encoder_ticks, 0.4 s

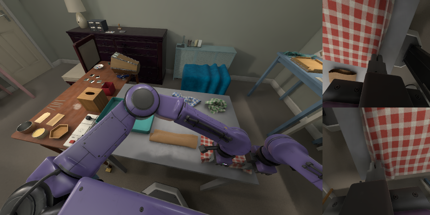R joints 142 98 30 135 -65 -108 -17, 343 -339 32, -1 0 -100, 100 4 -1, 2. L joints 109 -20 68 81 -43 -79 27, 337 -188 34, -1 0 -100, -100 -4 1, 2. Torso joints 636. Base. Camera 127 18 589, 64 15 -75, 23 -97 0
3661,3160,2388,3588,1303,817,1858,2,3283,1825,2824,2970,1553,1151,2354,2,636,0,0,2048

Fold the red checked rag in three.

3671,3059,2373,3540,1332,893,1831,0,3272,1836,2825,2928,1576,1128,2313,0,636,0,0,2048
